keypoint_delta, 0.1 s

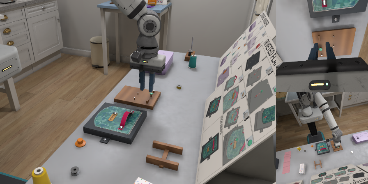R 38 402 745, 1 100 1, -94 0 35, 21. Camera 472, 1 49 87, 100 -2 0

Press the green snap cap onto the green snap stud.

R512513526500499502500499502
